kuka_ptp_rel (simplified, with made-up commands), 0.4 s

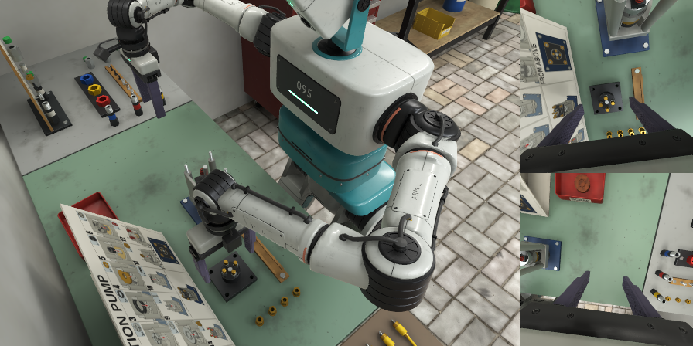R joints 119 75 -102 115 -77 101 -142, 377 -361 193, 0 0 -100, 4 -100 0, 77. L joints 99 32 -103 105 96 -81 -16, 433 111 81, 0 0 -100, -100 -4 0, 108. Torso joints 342. Base. Camera 574 458 815, -36 -54 -76, -82 57 -1

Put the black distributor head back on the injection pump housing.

R: PTP_REL {A1 0.03, A2 -0.04, A3 0.03, A4 -0.06, A5 0.04, A6 0.06, A7 -0.01}
L: PTP_REL {A1 -1.41, A2 0.12, A3 -0.74, A4 0.06, A5 -1.55, A6 1.14, A7 0.12}
